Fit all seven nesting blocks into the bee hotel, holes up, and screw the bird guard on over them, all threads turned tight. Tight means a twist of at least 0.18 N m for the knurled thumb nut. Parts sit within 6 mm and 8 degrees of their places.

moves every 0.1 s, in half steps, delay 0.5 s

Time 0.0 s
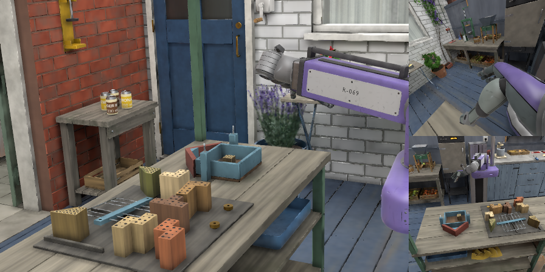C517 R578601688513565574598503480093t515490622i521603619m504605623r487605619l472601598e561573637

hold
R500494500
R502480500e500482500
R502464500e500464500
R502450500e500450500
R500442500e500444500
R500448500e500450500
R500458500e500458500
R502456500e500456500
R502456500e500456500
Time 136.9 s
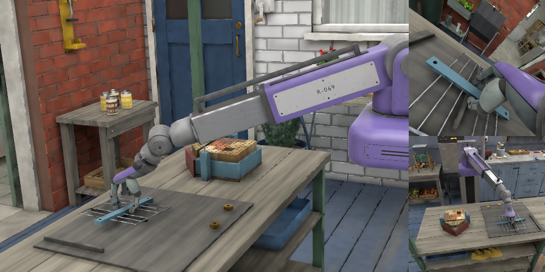C517 R438662630495599490411500546033t516525621i523573623m506572623r492531578l482532570e491604624

Rt499502501i500496500m500494500
Rm500494500
Rt499503500i500496500m500495500
Rt499503500i500496500m500494500
Rt499504500i500496500m500494500
R500504502i500496500m500499500
Rt499504500i500496500
Rt499505500i500496500
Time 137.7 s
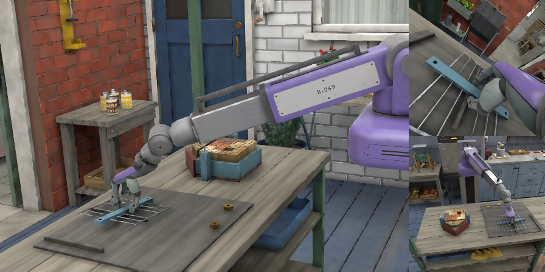C517 R438662630495599490411501547026t516526622i523569623m506567623r492531578l482532570e491604624

Rt499506500i500496500
Rt499502500i500499500m500499500
Rt500510497i499496499m500495498r500499499l501500500
Rt501519493i499492498m500491496r500499496l501499497
Rt502525490i498489497m499489495l502499496
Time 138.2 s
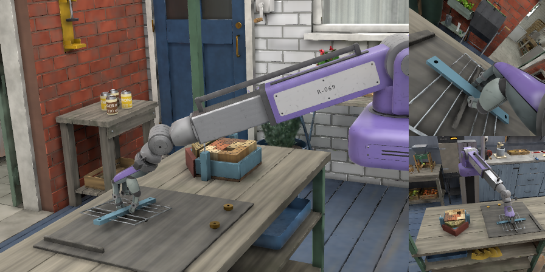C517 R438661630495599490411501546021t516527622i523563623m506563623r492531578l482532570e491604624

R500494502r500499496l502499496
R500476502t502523492r500499496l502500496
R500444500t502522492i499488497m500490496r500499496l501499496
R502414500r500499496l501499496
R508402516t501521492r500499496l500500497
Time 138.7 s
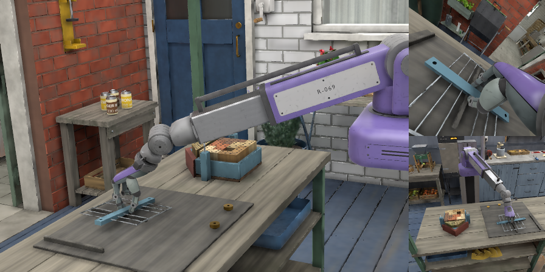C517 R438662630496599490411501546017t516529622i524561623m506561622r492531576l482531568e491604624

R514412546502500502500i498489497r500499496l500500498
R521432576r500499496l500500498
R527452596504500500500r500499496l500501498
R535466606
R539472606504500500500r500500497l500501499
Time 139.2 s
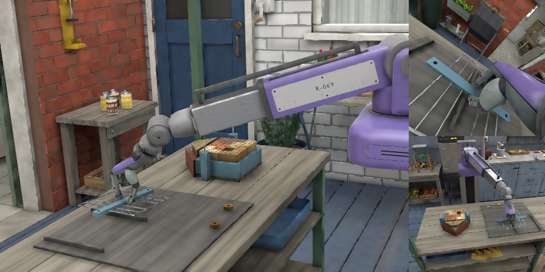C517 R438650630495599490411500546016t516529622i524561623m506561622r492529571l484530561e492592624

R545478606
R547480604504500500500
R551480604504500500500
R555480600504500500500t503522491r500501498l501500500
R561480601504500500500
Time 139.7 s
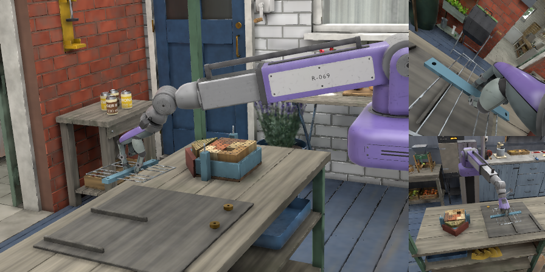C517 R444636651495600492411499546017t515529622i523561623m506561623r492528566l483531558e498583642

R565482597504500498500
R567484593504500498500
R571484593504500498500
R575482589504500498500
R579482587
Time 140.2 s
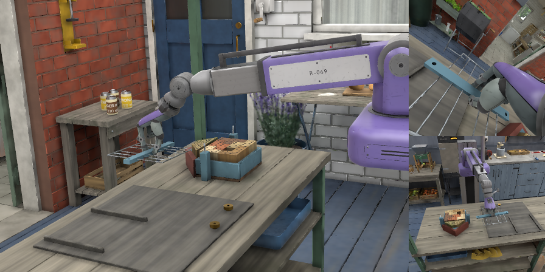C517 R456632676495600495411498546017t515529622i523561623m506561623r492529564l483531557e509579662

R581484581504500498500
R585486581504500496500
R587486577
R589490571502500496500
R591496565
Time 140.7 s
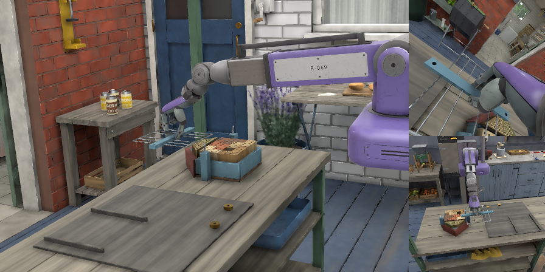C517 R473628700496600498411497546017t515529622i523561623m506561623r492529564l483531557e524576680

R590504561502498496500
R572518545
R544538526
R518544510
R504534502
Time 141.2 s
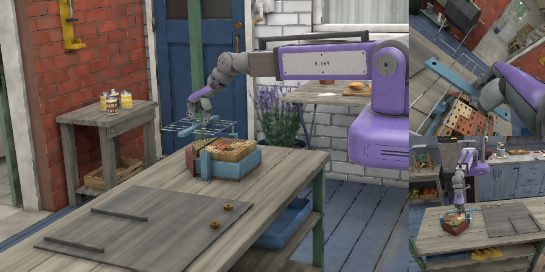C517 R494625719498600499411498545016t515529622i523561623m506561623r492529564l483531557e541573694

R502518500
hold
hold
hold
Rt504522492
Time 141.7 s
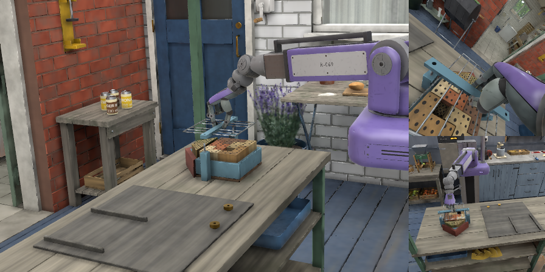C517 R506633727499600500410499544016t515529622i523561623m506561623r492529564l483531557e549580699

hold
hold
hold
hold
R500500500
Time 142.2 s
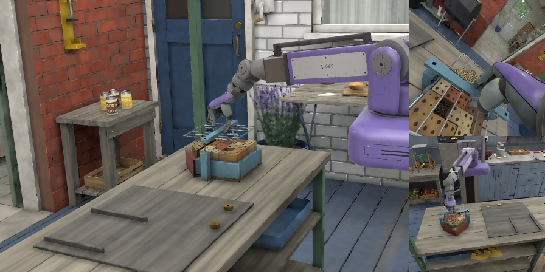C517 R506634727499600500410499545017t515529622i523561623m506561623r492529564l483531557e549581699

R496500500
R496500500500498502500
R498502500
R500506500
R500508500
R500508500
R502498500
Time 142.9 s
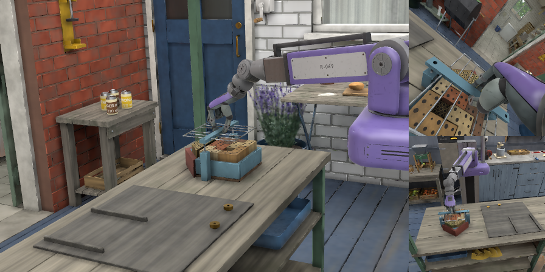C517 R505635727499600500410499544017t516529622i523561623m506561622r492529564l483531557e549581700

hold
hold
hold
hold
hold
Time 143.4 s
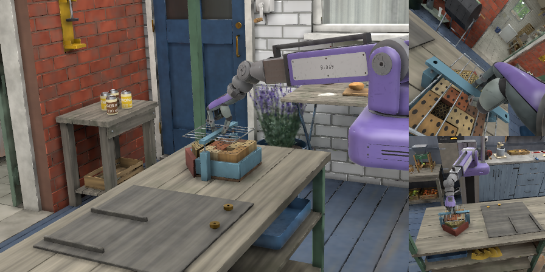C517 R505636728498600500410498544016t516529622i523561623m506561622r492529564l483531557e549582700

R500492498
R500486498
hold
R502494500t502522492
hold
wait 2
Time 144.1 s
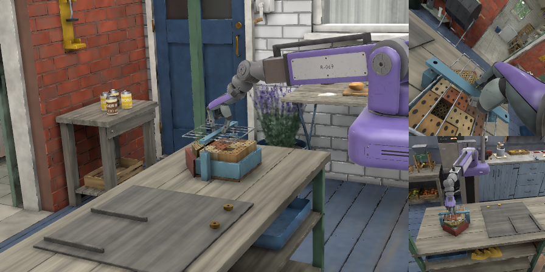C517 R505634727499600500410499544017t516529622i523561623m506561622r492529564l483531557e549581700

hold
R502502502498496498500
R502504502
R502506502498496500500
R502506500
R502508500
R500508500
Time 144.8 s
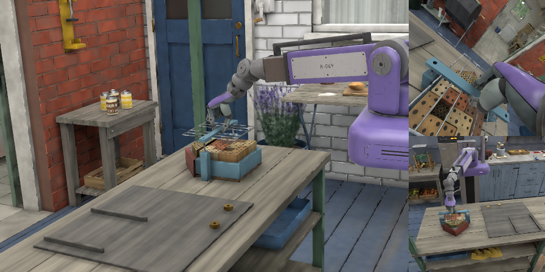C517 R505634728499600500410499543017t516529622i523561623m506561622r492529564l483531557e549580700

R500508500
hold
R502500498
hold
hold
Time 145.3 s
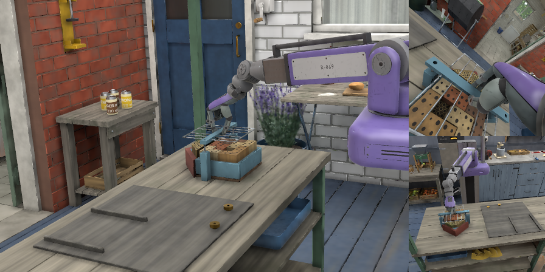C517 R505636728499600499409500541017t516529622i523561623m506561622r492529564l483531557e549582701

hold
R500508500
R502516500
R502522500
R502520500
R500516500
R500508500
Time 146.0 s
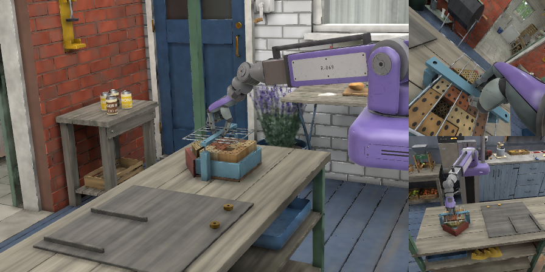C517 R505637728499600499409500541017t516529622i523561623m506561622r492529564l483531557e549583701

hold
R502500500
hold
hold
Rt501522492
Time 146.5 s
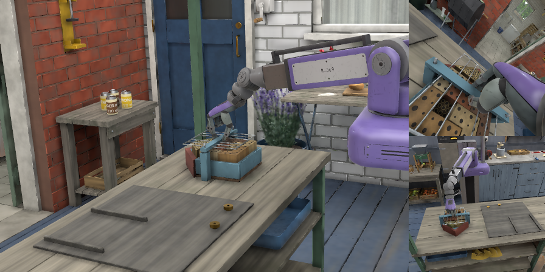C517 R505642728499600499409500541017t516529622i523561623m506561622r492529564l483531557e548587701

Rt500511497i499495499m500495499
Rt501500500i500501500m500501500r500500501
Rt501500500r500500499
Rt500500499r500500499
Rt500500499i500501500m500501499r500500499
Rt500499500i500501500m500501500
Rt500496500i500505500m500505500r500500501l500500501
Rt500494500i500509500m500508500r499501505l500500502
Rt499496500m500507500r499501506l499500508
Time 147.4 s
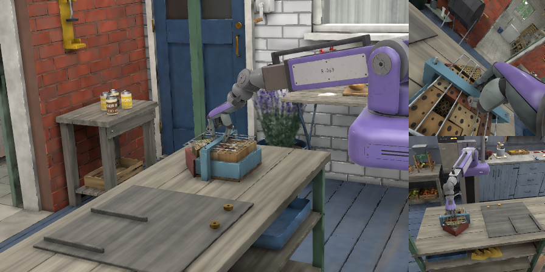C517 R505643728499600499409500541021t516527622i523563623m506562622r493529564l483531557e548587701

Rt499500500l500499508
Rr500500506l500501508
Rr500500505
Rr500501503l500502505
Rr499501502l500501502
Rr499501502l500501502
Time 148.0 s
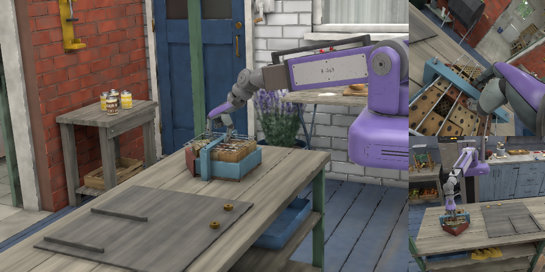C517 R505643728499600499409500541034t515522622i523572623m506571622r492530571l482530563e548587701

Rl500501502
hold
R500496500
R500480500l500500501
R502458500
R502428498
R498412494500498500500
R478430468502486500500
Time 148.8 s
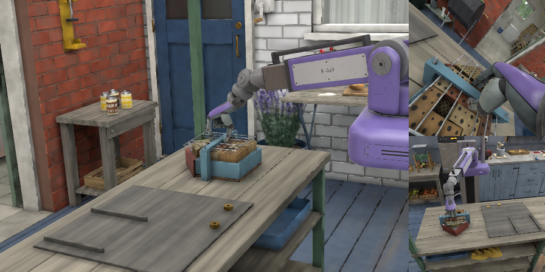C517 R505643728499600499409500541033t515523622i523572623m506571622r491531578l482533570e548587701

R459464438504472502500
R449494420506464506500
R449504418508462508500
R453512422512462510500
R453512424514462512500
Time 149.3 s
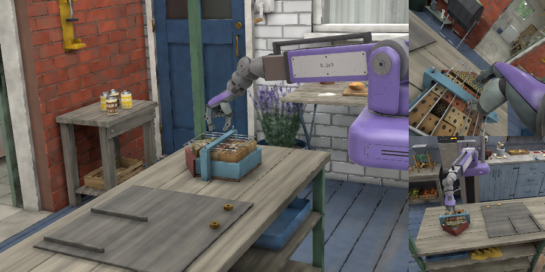C517 R505628727499600499409500540033t515523622i523572623m506571622r491531578l482532570e548575700

R459514426514464514500
R463516426516466514500
R465516426516466514500
R467516424516466514500
R469518424516466514500
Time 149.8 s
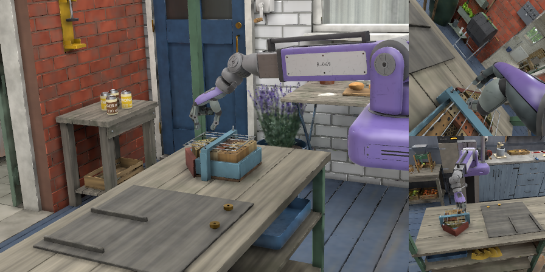C517 R492628708493600506401493510033t515523622i523572623m506571622r491531578l482532570e542577687

R471518422516466512500
R469518422516464510500
R469518422514462508500
R473520418512462504500
R481520414510462500500
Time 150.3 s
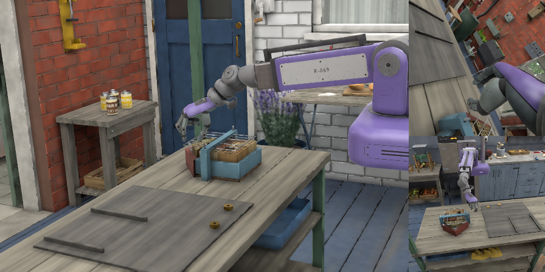C517 R482631690479596516404482479033t515523622i523572623m506571622r491531578l482532570e539583675

R491520410508462494500
R501520408504462490500
R511518408502462486500
R519518408500462484500
R527516410498462480500
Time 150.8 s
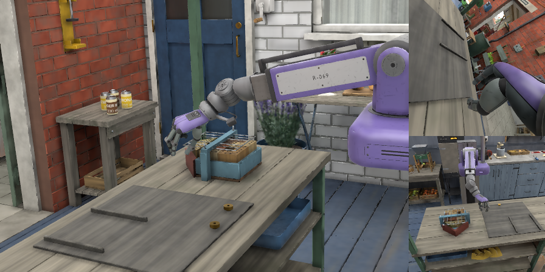C517 R475636669467592520417481448033t515523622i523572623m506571622r491531578l482532570e533588664

R533516416496464478500
R539516420496466478500
R543518420496466478500
R547520424496466478500
R547520426494466478500
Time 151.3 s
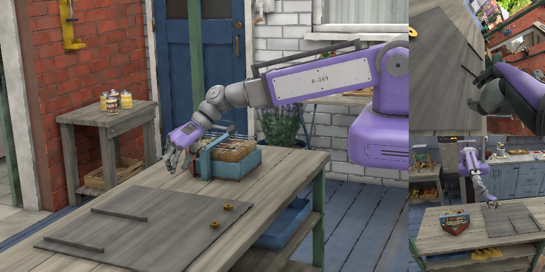C517 R476642646471595513436491423033t515523622i523572623m506571622r491531578l482532570e528589653

R545520432496466478500
R543520434496464480500
R541524438496464484500
R538526444496466486500
R532526452498472490500
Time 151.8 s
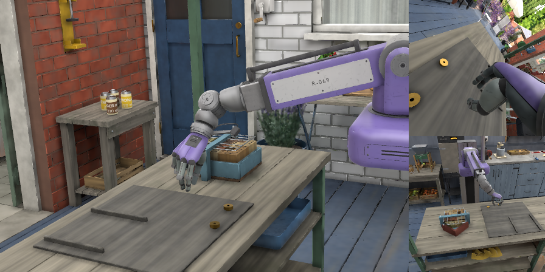C517 R486646628484599506458498409033t515523622i523572623m506571622r491531578l482532570e525590644

R526522464500476494500
R518520476500484498500
R510516488498490500500
R504510496
hold
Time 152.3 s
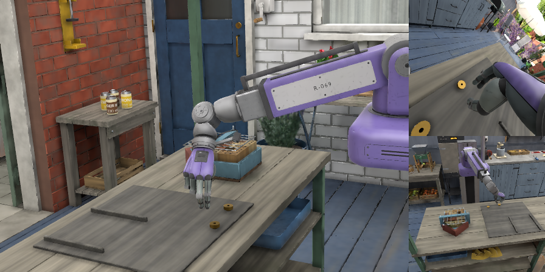C517 R497653610498600501490500401033t515523622i523572623m506571622r491531578l482532570e521595632

hold
hold
hold
R502498502
R502498504
